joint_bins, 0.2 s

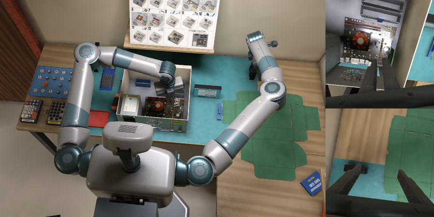R joints 102 44 -117 61 -93 83 -74, 730 -566 1018, 0 -34 -94, -100 0 0, 96. L joints 102 6 -99 104 -81 75 -65, 493 -105 1040, 0 -8 -100, 32 -94 7, 14. Torso joints 760. Base. Camera -242 -152 2401, 45 5 -89, 10 -100 -1

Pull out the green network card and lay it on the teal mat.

128 128 128 128 128 128 128 191 131 109 130 114 134 136 100 28 128 128 128 128
